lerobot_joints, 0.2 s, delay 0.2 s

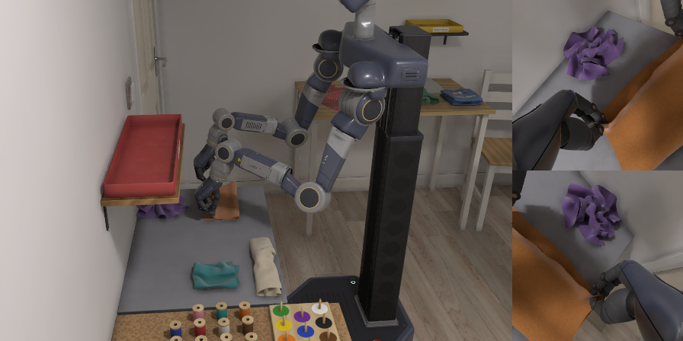R joints 19 27 -36 84 13 -83 8, 516 -143 33, -25 -5 -97, 95 17 -26, 0, tips 17 46 122, 23 56 125, 6 53 124, -10 43 56, -22 42 51. L joints 18 32 -50 82 16 -82 23, 510 79 32, -25 4 -97, -95 16 26, 0, tips 17 -51 120, 26 -54 126, 6 -48 122, -10 -43 56, -22 -41 51. Torso joints 579. Base. Camera 515 1616 942, -8 -89 -44, -100 9 0
{"right_j1.pos": 18.8, "right_j2.pos": 27.0, "right_j3.pos": -35.7, "right_j4.pos": 83.5, "right_j5.pos": 12.6, "right_j6.pos": -83.4, "right_j7.pos": 7.9, "right_grip.pos": 0, "right_thumb_x.pos": 16.9, "right_thumb_y.pos": 45.5, "right_thumb_z.pos": 121.7, "right_index_x.pos": 23.1, "right_index_y.pos": 56.0, "right_index_z.pos": 124.9, "right_middle_x.pos": 5.9, "right_middle_y.pos": 53.4, "right_middle_z.pos": 123.9, "right_ring_x.pos": -10.4, "right_ring_y.pos": 42.7, "right_ring_z.pos": 55.9, "right_little_x.pos": -22.0, "right_little_y.pos": 42.0, "right_little_z.pos": 51.0, "left_j1.pos": 17.9, "left_j2.pos": 32.3, "left_j3.pos": -50.5, "left_j4.pos": 81.8, "left_j5.pos": 16.2, "left_j6.pos": -82.0, "left_j7.pos": 23.4, "left_grip.pos": 0, "left_thumb_x.pos": 16.6, "left_thumb_y.pos": -50.8, "left_thumb_z.pos": 120.5, "left_index_x.pos": 25.9, "left_index_y.pos": -54.4, "left_index_z.pos": 125.9, "left_middle_x.pos": 6.1, "left_middle_y.pos": -48.1, "left_middle_z.pos": 121.7, "left_ring_x.pos": -10.3, "left_ring_y.pos": -43.1, "left_ring_z.pos": 56.2, "left_little_x.pos": -21.9, "left_little_y.pos": -41.4, "left_little_z.pos": 51.1, "t1.pos": 579.4, "forward.pos": 0.0, "left.pos": 0.0, "turn_left.pos": 0.0}

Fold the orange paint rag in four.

{"right_j1.pos": 18.7, "right_j2.pos": 27.0, "right_j3.pos": -35.7, "right_j4.pos": 82.3, "right_j5.pos": 12.6, "right_j6.pos": -82.2, "right_j7.pos": 7.7, "right_grip.pos": 0, "right_thumb_x.pos": 17.0, "right_thumb_y.pos": 57.7, "right_thumb_z.pos": 116.4, "right_index_x.pos": 21.5, "right_index_y.pos": 47.8, "right_index_z.pos": 121.6, "right_middle_x.pos": 5.5, "right_middle_y.pos": 46.9, "right_middle_z.pos": 120.6, "right_ring_x.pos": -10.6, "right_ring_y.pos": 43.1, "right_ring_z.pos": 55.7, "right_little_x.pos": -21.6, "right_little_y.pos": 42.0, "right_little_z.pos": 51.1, "left_j1.pos": 18.5, "left_j2.pos": 33.0, "left_j3.pos": -52.0, "left_j4.pos": 80.5, "left_j5.pos": 17.0, "left_j6.pos": -80.6, "left_j7.pos": 24.0, "left_grip.pos": 0, "left_thumb_x.pos": 17.9, "left_thumb_y.pos": -66.5, "left_thumb_z.pos": 112.1, "left_index_x.pos": 20.8, "left_index_y.pos": -39.4, "left_index_z.pos": 119.2, "left_middle_x.pos": 5.4, "left_middle_y.pos": -41.9, "left_middle_z.pos": 118.5, "left_ring_x.pos": -10.7, "left_ring_y.pos": -42.7, "left_ring_z.pos": 55.7, "left_little_x.pos": -21.4, "left_little_y.pos": -41.3, "left_little_z.pos": 51.4, "t1.pos": 579.6, "forward.pos": 0.0, "left.pos": -0.1, "turn_left.pos": 0.0}
